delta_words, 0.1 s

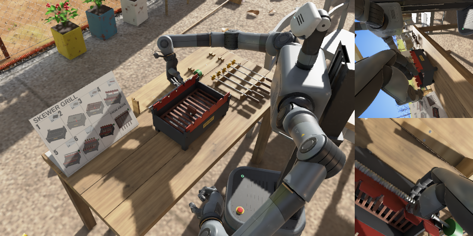R 10 1029 1185, 63 33 -70, -28 94 19, 9, tips 17 31 124, 24 57 125, 6 56 125, -13 56 121. L 60 905 480, -56 57 60, -72 4 -70, 34, tips 17 -22 123, 26 -72 125, 6 -72 125, -13 -40 66. Base. Camera 1165, -1 73 68, 100 1 0

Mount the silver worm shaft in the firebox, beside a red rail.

R right 3 down 9 near 2 tipaway 0 close 9t501514496i499491497m500494498r500498499 L right 1 open 1t500501500i500500500m500500499r500500500 B500500500
